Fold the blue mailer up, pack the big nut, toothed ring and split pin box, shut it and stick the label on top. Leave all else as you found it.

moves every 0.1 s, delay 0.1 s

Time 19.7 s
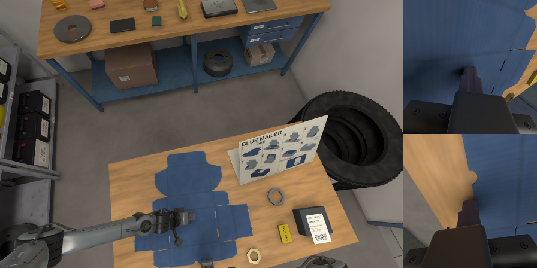C569 R507746187500600500489500599000e585646204 L492746239558582506581442509000e396639223

R501506499e496501503
hold
R500502500500500500500
hold
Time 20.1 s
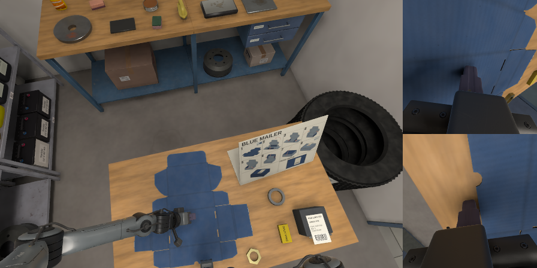C569 R507748187500600500488500599000e583646205 L492746239557582506581442509000e396639223

hold
R500501503 L499504500
R501500506
R501500509
R500499509
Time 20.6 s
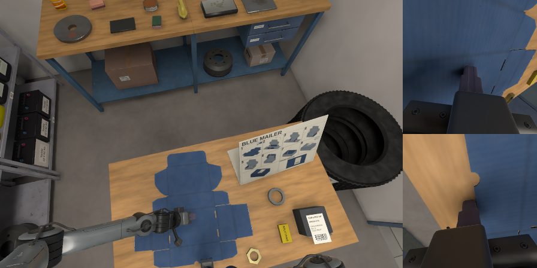C569 R507748189500600500488500599000e583646205 L492746239558582506581442509000e396639223

R499498506
R499495505
R499490505
R499487506
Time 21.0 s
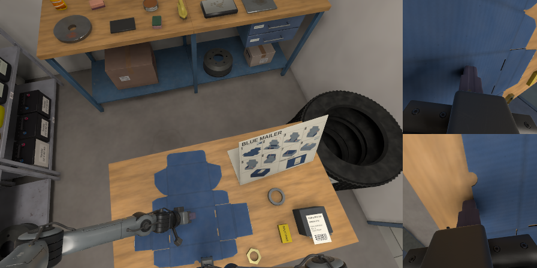C569 R507746190500600499488501599000e584646205 L492746239557582507581442509000e396639223

R498484508
R498482510
R497482513
R497482516 L499505495499500501500
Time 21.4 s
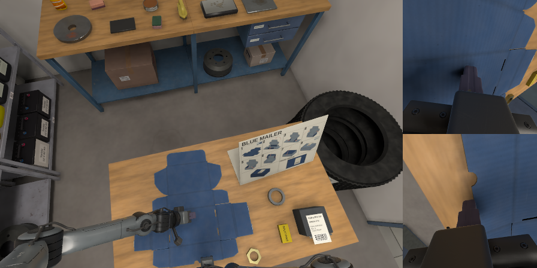C569 R507740191501600499488501599000e587645205 L492746240558581507581442509000e396639223

R496483519
R496485521
R496487521
R496490521 L500504493
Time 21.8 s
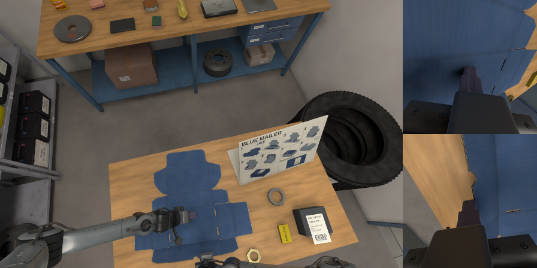C569 R507733198500600499488501599000e590644203 L492746240557582508581442509000e396639223

R496493523
R496496525
R496500525502500501500
R495504524504500501500
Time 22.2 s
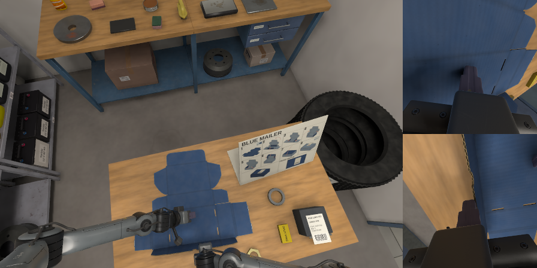C569 R505730206500600499488501599000e590644201 L492746240557582508581442509000e396639223

R496506522508501501500
R497509520512501502500
R498513517514500502500
R499516514513500501500
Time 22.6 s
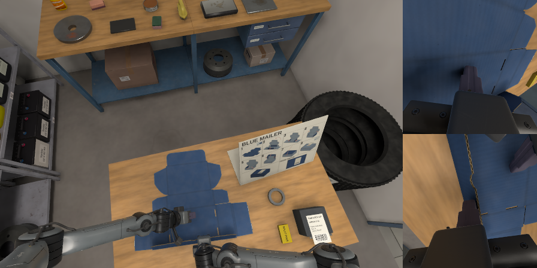C569 R504733215498599513488487598000e588644212 L492746240557582508581442509000e396639223

R501518510512500501500
R501517506511500501500
R502511503507500501500
hold
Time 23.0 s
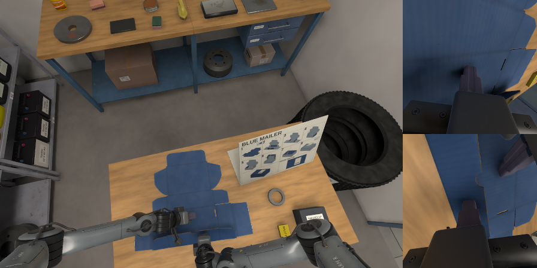C569 R503739219496595530489469594000e579642228 L492746240557582507581442509000e396639223

hold
hold
hold
R502501497
